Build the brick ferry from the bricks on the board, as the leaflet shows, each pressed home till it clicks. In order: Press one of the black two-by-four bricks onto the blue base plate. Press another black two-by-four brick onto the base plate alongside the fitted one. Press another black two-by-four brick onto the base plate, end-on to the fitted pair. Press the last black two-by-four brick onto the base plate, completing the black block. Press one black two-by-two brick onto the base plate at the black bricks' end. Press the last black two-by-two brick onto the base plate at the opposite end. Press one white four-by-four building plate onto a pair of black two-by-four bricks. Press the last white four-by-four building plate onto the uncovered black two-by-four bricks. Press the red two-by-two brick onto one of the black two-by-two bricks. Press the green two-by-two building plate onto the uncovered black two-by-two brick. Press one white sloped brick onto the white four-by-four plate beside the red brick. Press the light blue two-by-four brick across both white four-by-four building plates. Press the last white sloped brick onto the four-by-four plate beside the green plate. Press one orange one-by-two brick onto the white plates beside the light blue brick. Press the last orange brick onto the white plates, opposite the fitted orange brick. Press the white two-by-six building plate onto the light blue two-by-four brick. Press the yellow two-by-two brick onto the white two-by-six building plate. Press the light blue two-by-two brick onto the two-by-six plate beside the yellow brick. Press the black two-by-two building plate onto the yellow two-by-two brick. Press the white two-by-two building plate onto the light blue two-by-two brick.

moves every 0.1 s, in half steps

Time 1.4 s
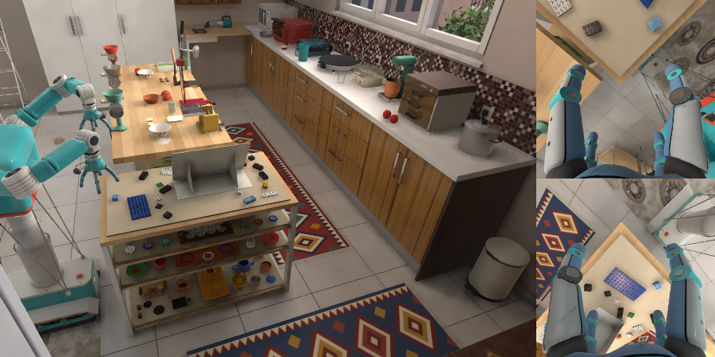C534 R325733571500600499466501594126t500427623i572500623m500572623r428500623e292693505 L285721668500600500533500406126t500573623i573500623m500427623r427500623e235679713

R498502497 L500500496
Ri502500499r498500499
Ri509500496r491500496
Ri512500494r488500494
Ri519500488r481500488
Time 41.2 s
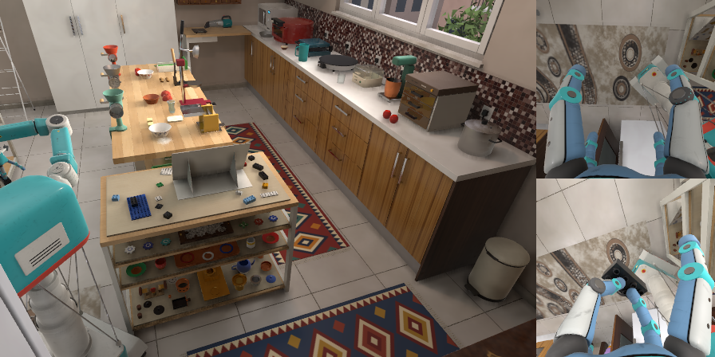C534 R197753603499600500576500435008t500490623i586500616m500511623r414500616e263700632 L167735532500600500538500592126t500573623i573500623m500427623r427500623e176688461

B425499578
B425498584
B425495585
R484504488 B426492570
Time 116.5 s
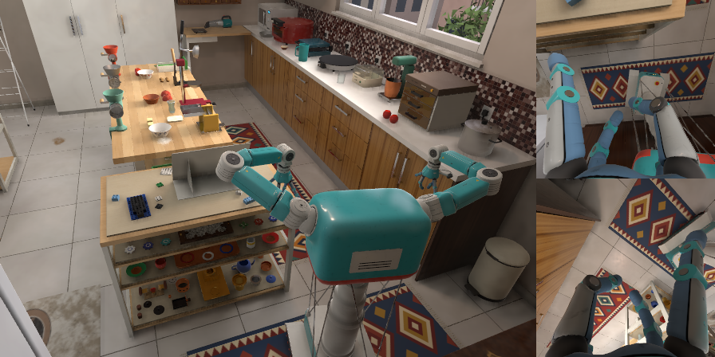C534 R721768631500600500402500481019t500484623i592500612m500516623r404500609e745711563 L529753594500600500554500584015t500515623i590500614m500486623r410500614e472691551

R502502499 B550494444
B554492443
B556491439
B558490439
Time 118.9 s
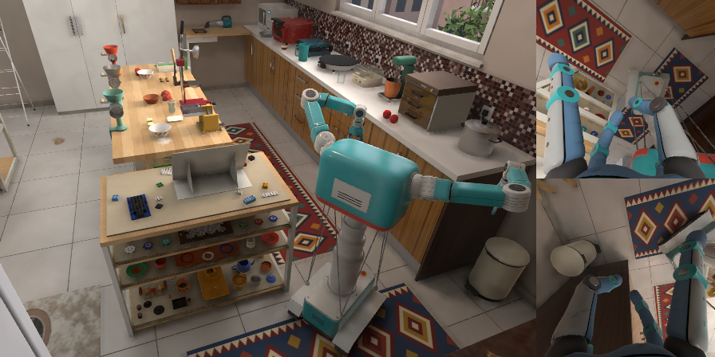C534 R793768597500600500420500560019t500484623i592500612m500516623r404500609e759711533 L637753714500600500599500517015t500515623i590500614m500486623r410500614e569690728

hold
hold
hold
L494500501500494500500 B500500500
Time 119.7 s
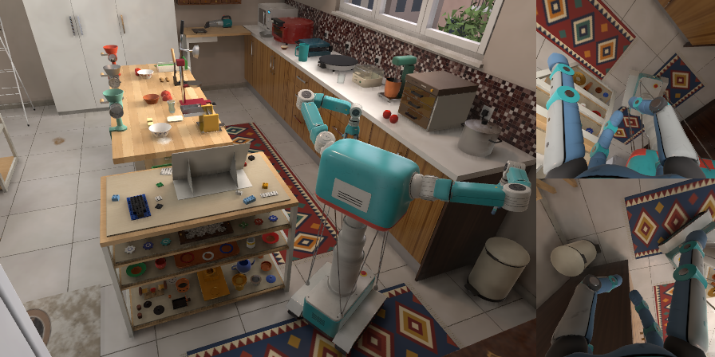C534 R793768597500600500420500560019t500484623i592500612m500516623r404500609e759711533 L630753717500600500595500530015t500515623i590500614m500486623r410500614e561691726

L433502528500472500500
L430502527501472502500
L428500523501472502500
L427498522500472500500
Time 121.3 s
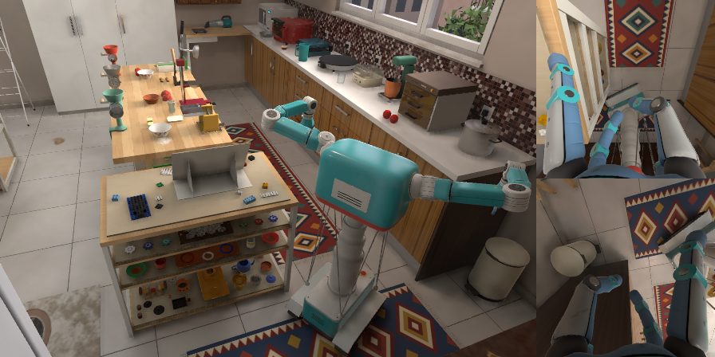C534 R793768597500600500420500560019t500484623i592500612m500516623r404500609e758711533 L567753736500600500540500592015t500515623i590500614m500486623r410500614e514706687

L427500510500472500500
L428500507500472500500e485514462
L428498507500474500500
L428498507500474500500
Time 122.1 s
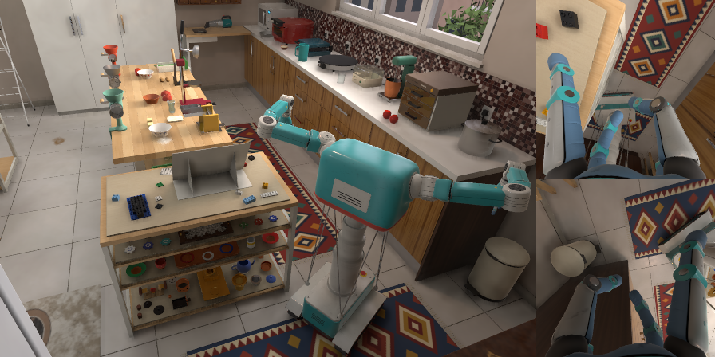C534 R793768597500600500420500560019t500484623i592500612m500516623r404500609e758711532 L534753741500600500499500600015t500515623i590500614m500486623r410500614e509707672

L427518501500472500500e500490488
L426534499501472502500e499502494
L426550499501472502500e498508501
L426558499500472500500
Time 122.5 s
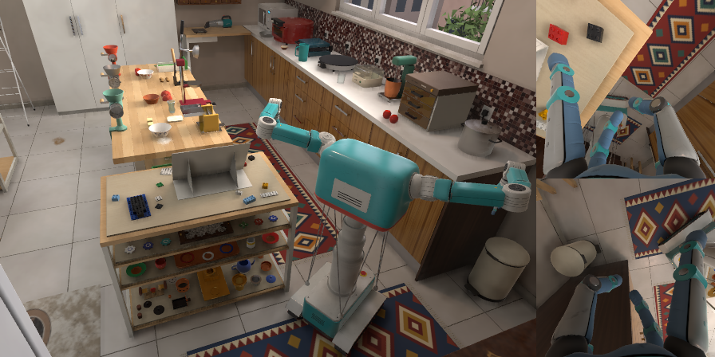C534 R793768597500600500420500560019t500484623i592500612m500516623r404500609e758711532 L518760742500600500478500597015t500515623i590500614m500486623r410500614e509707668

L427558498500472500500e505490516
L426558497501472502500e511472526
L426556497501472502500e513470539
L427556494500474500500e513480550
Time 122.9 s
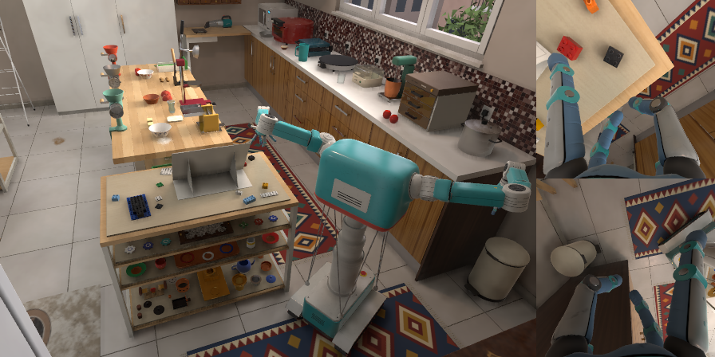C534 R793768597500600500420500560019t500484623i592500612m500516623r404500609e758711532 L501773742500600500458500591015t500515623i590500614m500486623r410500614e511702670

L429554493500474500500e512496556
L435546492501472502500e512506556
L447534492501472502500
L464522493500480500500
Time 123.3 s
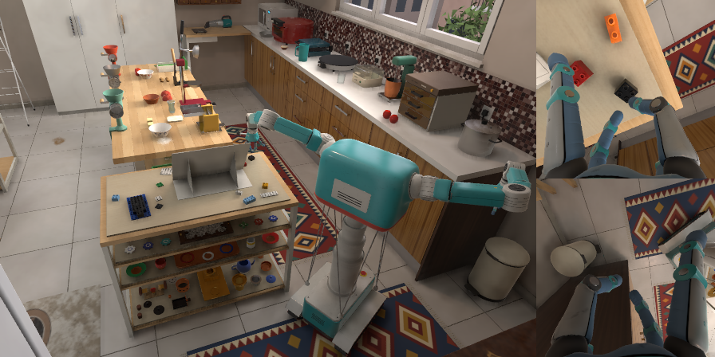C534 R793768597500600500420500560019t500484623i592500612m500516623r404500609e758711532 L486783741500600500440500580015t500515623i590500614m500486623r410500614e513700677

L481514495502488499500
L494506494
L503500494500496500500
hold
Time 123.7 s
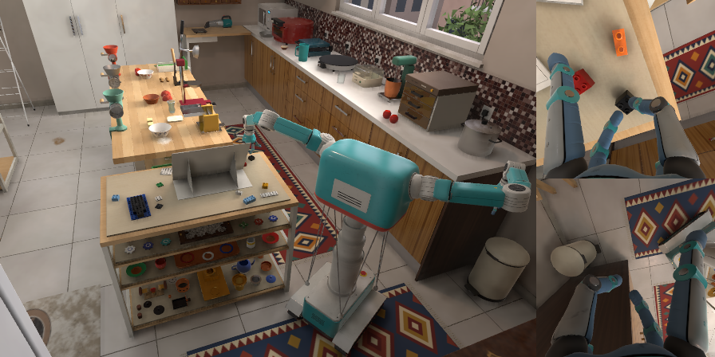C534 R793768597500600500420500560019t500484623i592500612m500516623r404500609e758711532 L483785741500600500435500576015t500515623i590500614m500486623r410500614e513701679

L506500494500500500500
L509502495
L516508495
L523518496500502500500
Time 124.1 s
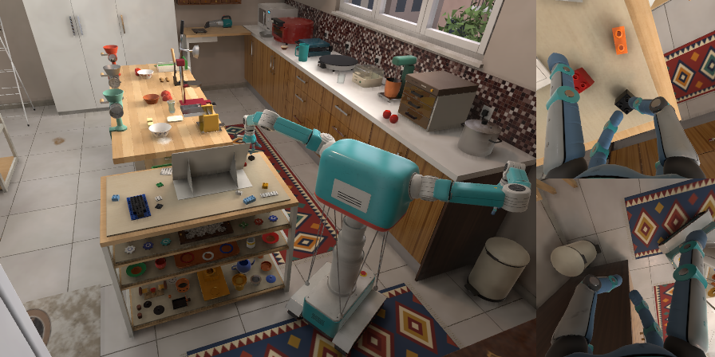C534 R793768597500600500420500560019t500484623i592500612m500516623r404500609e758711532 L484786741500600500435500576015t500515623i590500614m500486623r410500614e513701679

L524526498
L522526499
L517520497
L509512495
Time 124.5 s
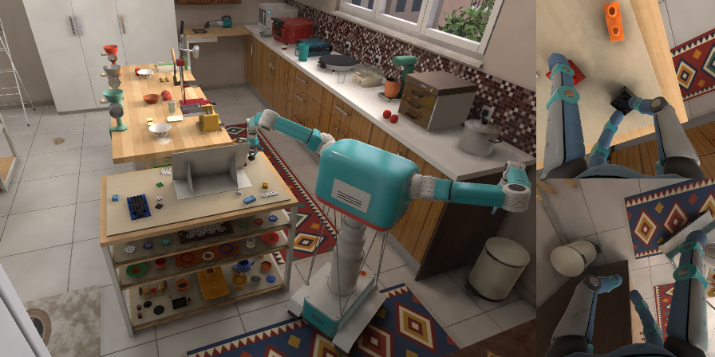C534 R793768597500600500420500560019t500484623i592500612m500516623r404500609e758711532 L487791742500600500436500577015t500515623i590500614m500486623r410500614e513702680

L505506493
hold
Lm500499500
Lt500499499i506500495m500502499r494500495
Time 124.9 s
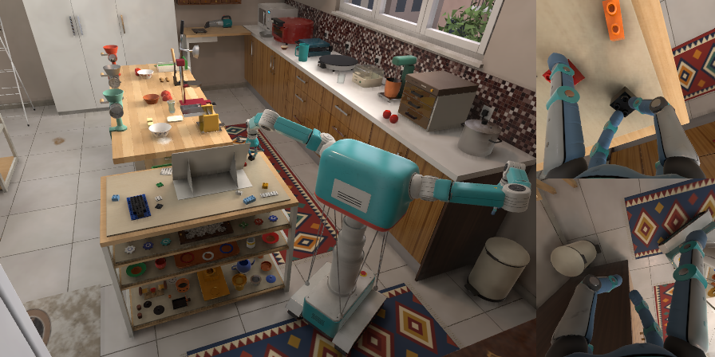C534 R793768597500600500420500560019t500484623i592500612m500516623r404500609e758711532 L487792742500600500436500577015t500515623i590500614m500486623r410500614e513702681

Lt500495498i505500496m500507497r495500496
Lt500494497i501500499m500508496r499500499
Lt500496498i497500502m500506497r503500502
Lt500499500m500502499
Li496500503r504500503
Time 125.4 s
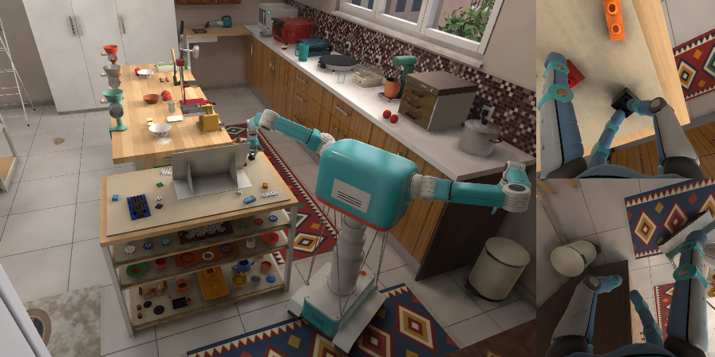C534 R793768597500600500420500560019t500484623i592500612m500516623r404500609e758711532 L487792742500600500436500577009t500512622i590500613m500489621r410500613e513702681

Li496500503r504500503
hold
hold
hold
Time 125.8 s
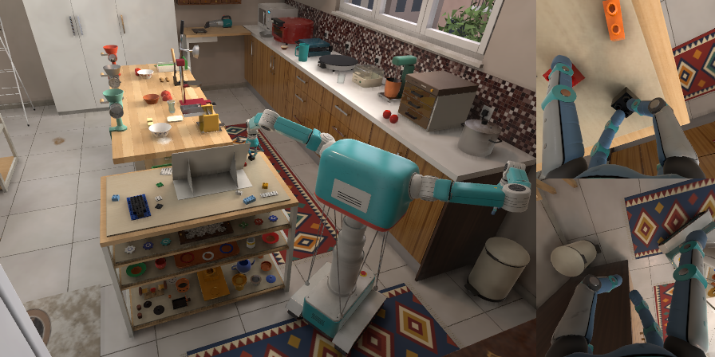C534 R793768597500600500420500560019t500484623i592500612m500516623r404500609e758711532 L487792742500600500436500577009t500512622i587500616m500489622r413500616e513702681

L506498494
hold
hold
R498502508 L506492494
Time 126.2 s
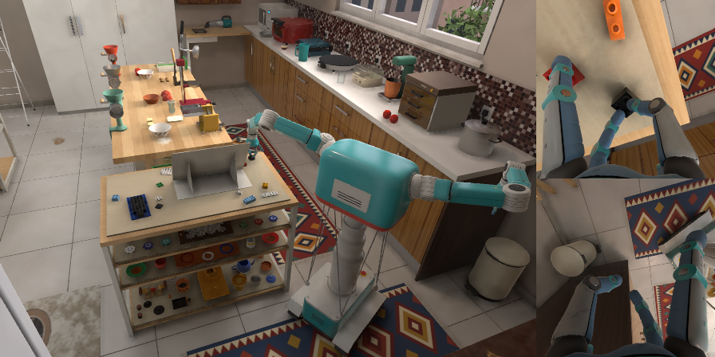C534 R793768597500600500420500560019t500484623i592500612m500516623r404500609e758711532 L487792742500600500436500577009t500512622i587500616m500489622r413500616e513702681

R491500521 L506484494
R483500542 L511472496
R473502562 L520458495500498500500
R467502579 L536440495500496500500e499490491
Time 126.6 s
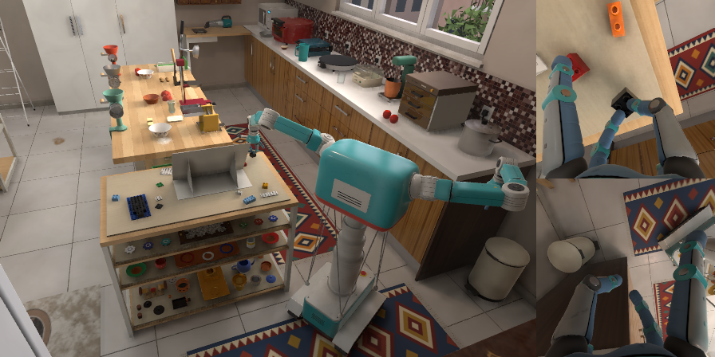C534 R788768608500600500420500560019t500484623i592500612m500516623r404500609e761714538 L490785741500600500435499576009t500512622i587500616m500489621r413500616e513699678

R463502588 L552428498500494500500e501484486
R465500583 L563424498500494500500e505480488
R470502571 L571424498500494500500e507480492
R480502549 L572422497500494500500e506482494
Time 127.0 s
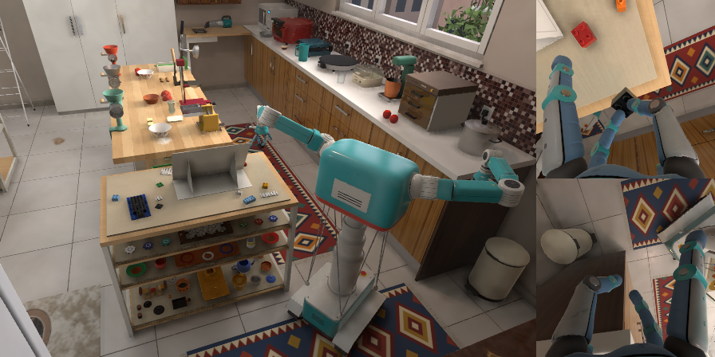C534 R781767625500600500420500560019t500484623i592500612m500516623r404500609e766718552 L503768742499600501432499573009t500512622i587500616m500489621r413500616e514693671

R489502529 L575420498500494500500e506484499
R495502512 L575422498500494500500m500503499e506488503
L573422499500494500500m500502499
L566422499499494498500m500503499
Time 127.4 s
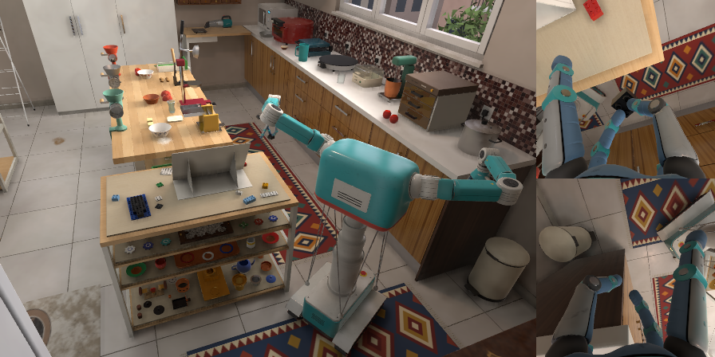C534 R780767628500600500420500560019t500484623i592500612m500516623r404500609e767719555 L519751741498600500429498570009t500512622i587500616m500490621r413500616e515688667

L556426497499494498500m500502499
L541444499
L525464499502498499500
L512484497
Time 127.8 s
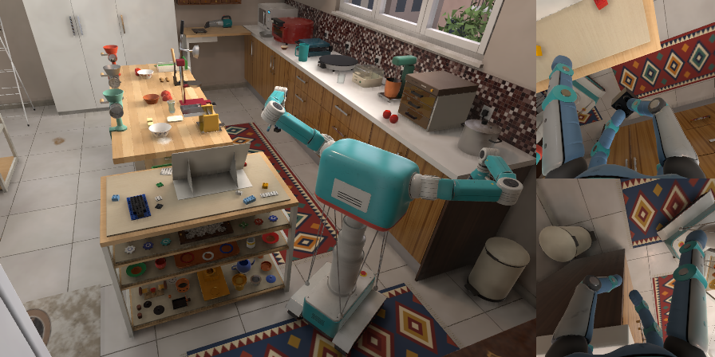C534 R780767628500600500420500560019t500484623i592500612m500516623r404500609e766719555 L526740742498600501427498568009t500512622i587500616m500490621r413500616e517686668

hold
hold
L502500499
hold
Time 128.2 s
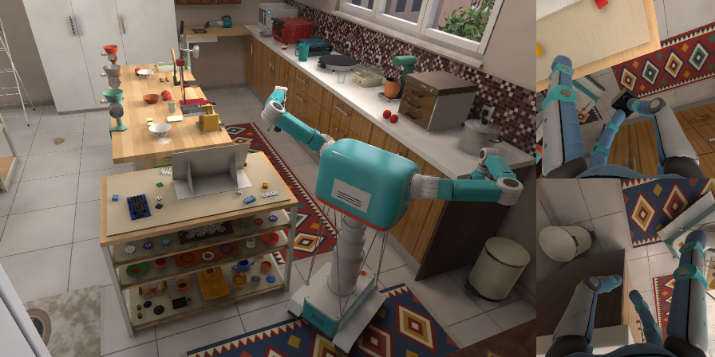C534 R780767628500600500420500560019t500484623i592500612m500516623r404500609e766719555 L526740741498600501427498569009t500512622i587500616m500490621r413500616e517686668

hold
R503502498
hold
hold
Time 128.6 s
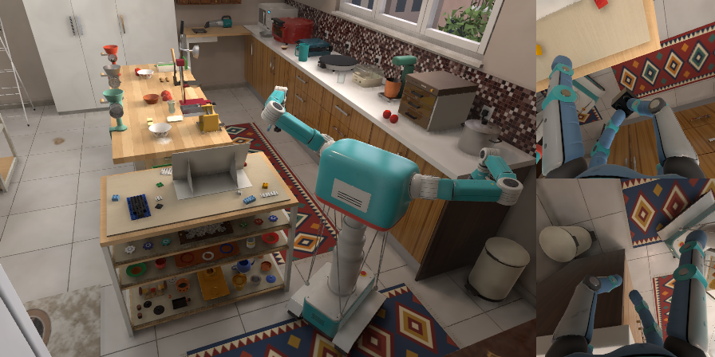C534 R781767628500600500420500560019t500484623i592500612m500516623r404500609e766719555 L526740742498600501427498569009t500512622i587500616m500490621r413500616e517686668

hold
B498500498
B490500492
B480500483
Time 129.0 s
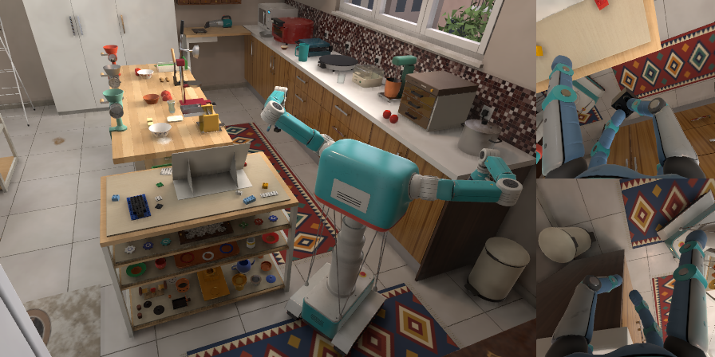C534 R779768625500600500420500560019t500484623i592500612m500516623r404500609e765719553 L525740741498600500428498569009t500512622i587500616m500490621r413500616e516686666

B470501472
R499498491 L500498493 B461501462
B452501455
L503500498 B445501447
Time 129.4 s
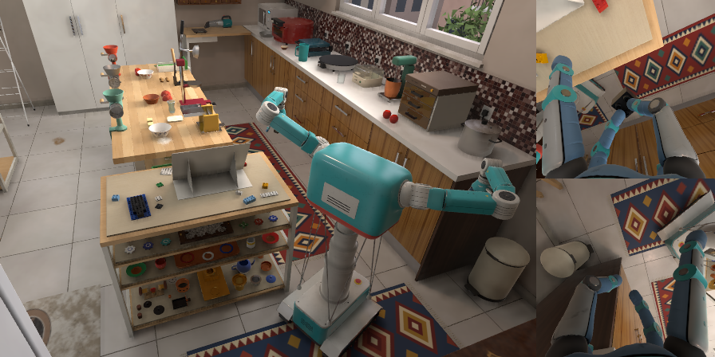C534 R767768598500600500426500568019t500484623i592500612m500516623r404500609e749719531 L526740737498600501434498576009t500512622i587500616m500490621r413500616e510686664

B439500441
B434499436
L500498496 B432499428
R498500492 B432499422
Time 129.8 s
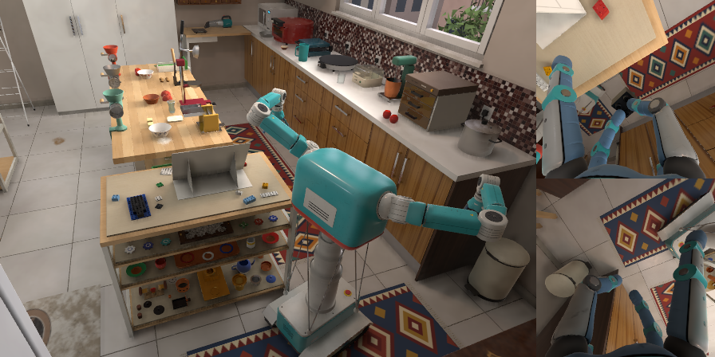C534 R744767561501600500436500576019t500484623i592500612m500516623r404500609e718719498 L522740730499600501445498583009t500512622i587500616m500490621r413500616e498686661

B433498422
B436499421
B440500423
B446499431
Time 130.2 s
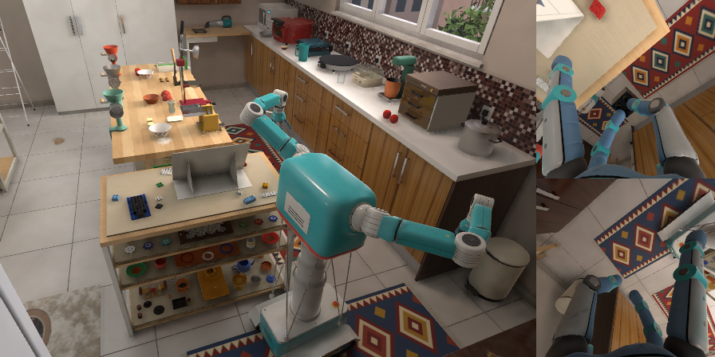C534 R718767524501600500448500585019t500484623i592500612m500516623r404500609e682719466 L524740725499600501458498591009t500512622i587500616m500490621r413500616e489686660

B454498439
R504504500 B463498446
R503504501 B473498455
L502502499 B484498466
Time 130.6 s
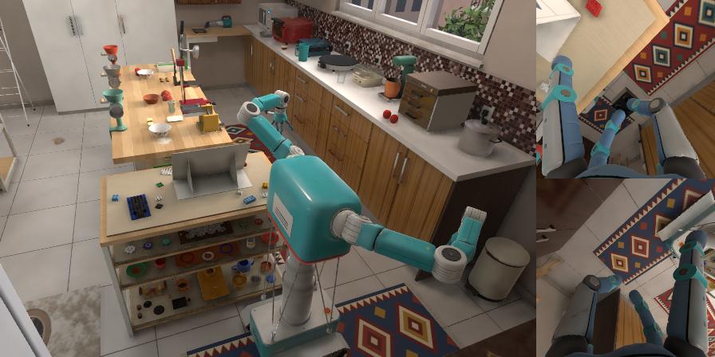C534 R701767505501600500456500590019t500484623i592500612m500516623r404500609e658719448 L527740723499600501467498594009t500512622i587500616m500490621r413500616e485685661

R504504500 L503500498
L503500498
R502502503 L499500498
hold
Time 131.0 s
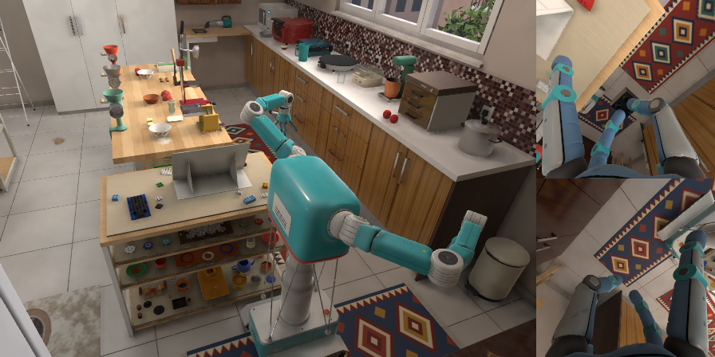C534 R700767501500600500459500591019t500484623i592500612m500516623r404500609e653719444 L532740723499600501469498595009t500512622i587500616m500490621r413500616e488686663

hold
hold
hold
R501502497
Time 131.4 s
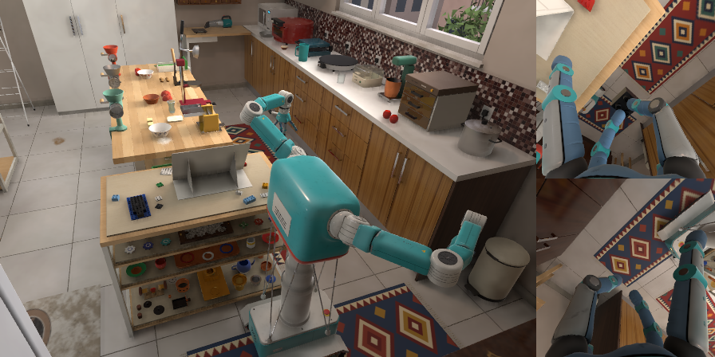C534 R700767501500600500459500591019t500484623i592500612m500516623r404500609e653719444 L532740723499600501469498595009t500512622i587500616m500490621r413500616e488685663

hold
hold
R501502497 B499500500
B496500500
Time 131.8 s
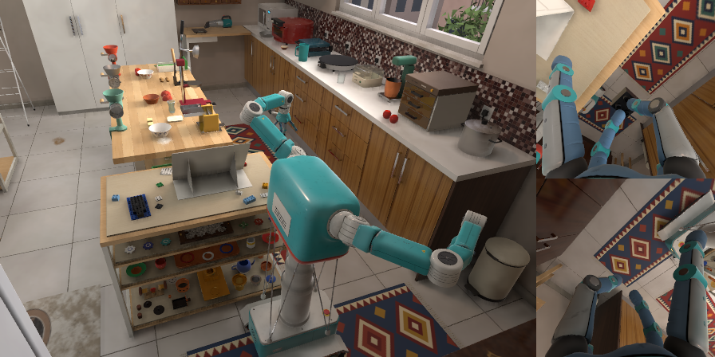C534 R700768501500600500459500591019t500484623i592500612m500516623r404500609e652719444 L532740723499600501469498595009t500512622i587500616m500490621r413500616e488685663

B492500500
B486500500
B481500500
B476500498
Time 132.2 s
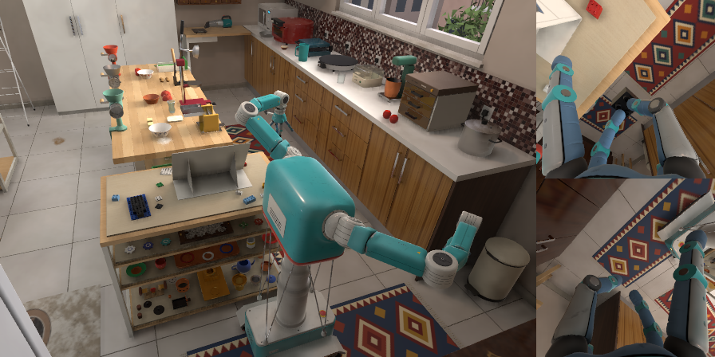C534 R694767499500600500458500591019t500484623i592500612m500516623r404500609e648719443 L524740721499600501469498595009t500512622i587500616m500490621r413500616e482685660

B471501497
B466501496
B462501495
B457501495
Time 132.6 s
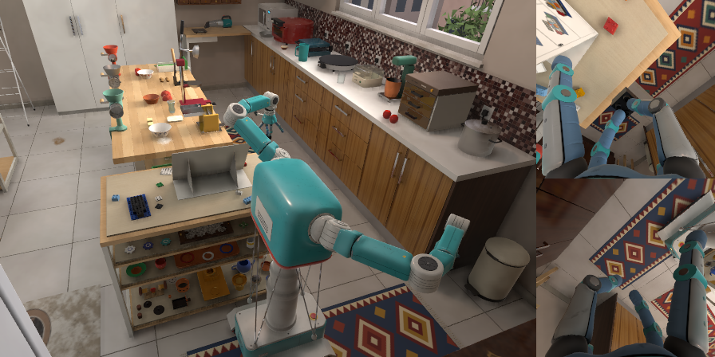C534 R679767494500600500458500591019t500484623i592500612m500516623r404500609e635719438 L509740715499600501468498595009t500512622i587500616m500490621r413500616e468685655

B452501495
B449502496
B445502496
B441502497
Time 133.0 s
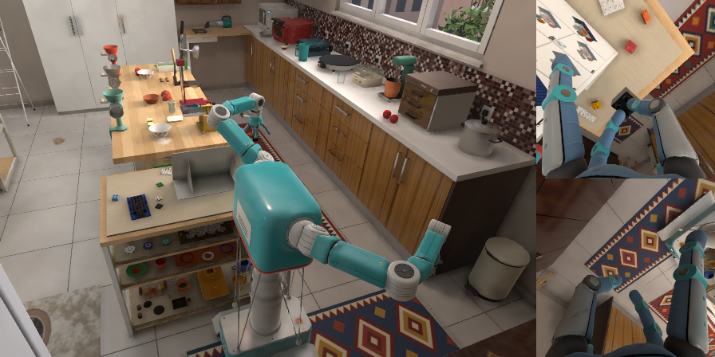C534 R658768486500600500458500591019t500484623i592500612m500516623r404500609e613719430 L489740707499600501469498595009t500512622i587500616m500490621r413500616e448685648

B438501498
B436501500
B433501500
B431501500
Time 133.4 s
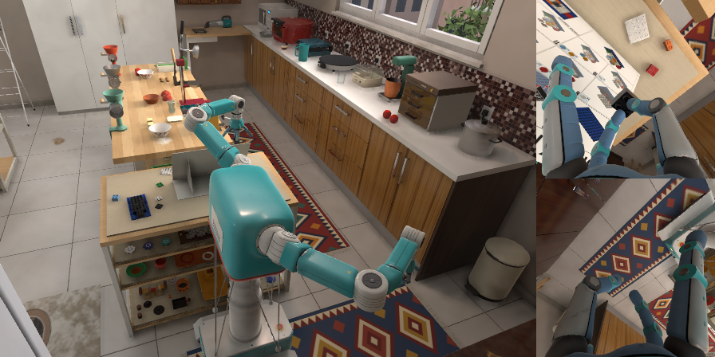C534 R631768475500600500459500591019t500484623i592500612m500516623r404500609e587719420 L463740698499600501469498595009t500512622i587500616m500490621r413500616e422685639

B429501501
B427501501
B426501502
B426501502
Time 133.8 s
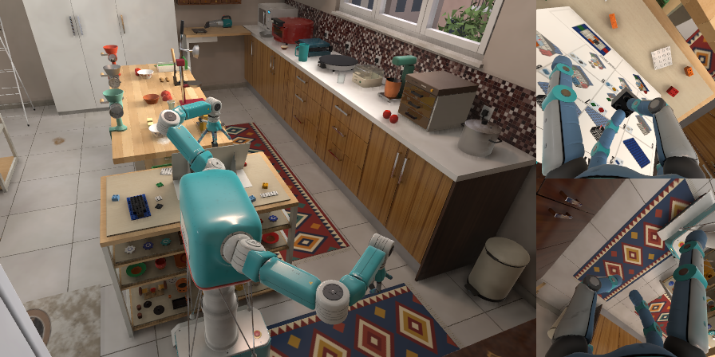C534 R601767464500600500459500591019t500484623i592500612m500516623r404500609e557719409 L433740687499600501469498595009t500512622i587500616m500490621r413500616e393685628

B425500502
B425500503
B426500503
B426500503
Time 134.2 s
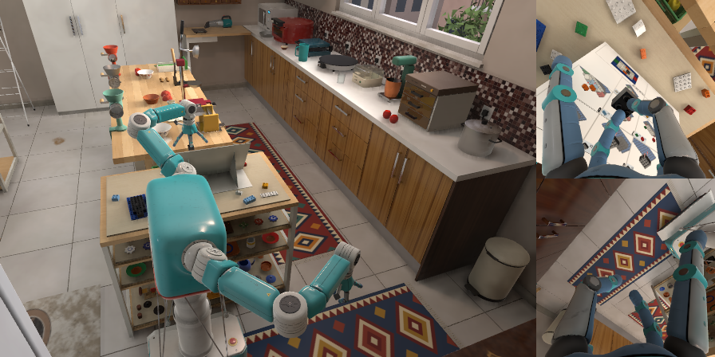C534 R570767453501600500459500591019t500484623i592500612m500516623r404500609e526719398 L402740676499600501469498595009t500512622i587500616m500490621r413500616e362685617

L501500497 B427500503
B429500503
B431500502
B434500502
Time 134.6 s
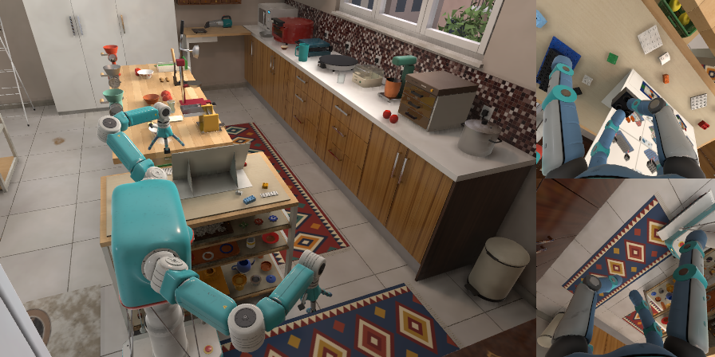C534 R541768442501600501459500591019t500484623i592500612m500516623r404500609e497719388 L373740664499600502469498595009t500512622i587500616m500490621r413500616e333685606

B436500502
B438499502
B441499502
B444499502
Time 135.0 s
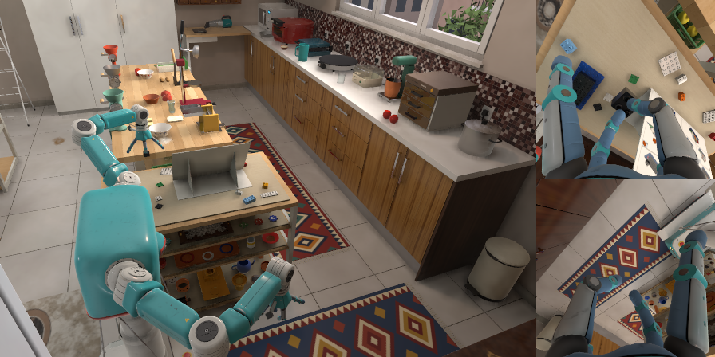C534 R517768434501600500458500591019t500484623i592500612m500516623r404500609e474719380 L348741656499600501469499595009t500512622i587500616m500490621r413500616e309686599

B447499502
B452499501
B457500498
B461500498
